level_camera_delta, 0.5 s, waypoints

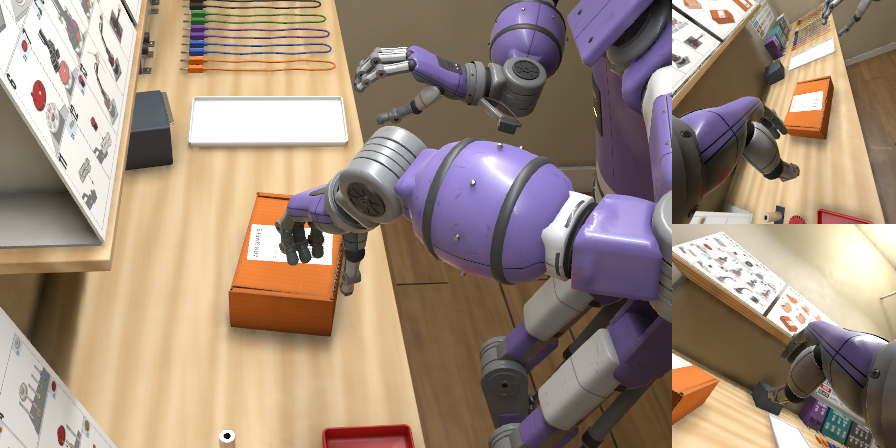R 83 738 1235, -85 53 -6, -53 -85 -3, 52, tips 15 14 125, 21 80 125, 4 80 125, -13 81 122. L 18 707 821, 0 100 0, 56 0 -83, 53, tips 15 -13 125, 21 -80 125, 4 -81 125, -13 -81 122. Base. Camera 909, 2 62 79, 100 -4 0

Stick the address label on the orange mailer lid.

done
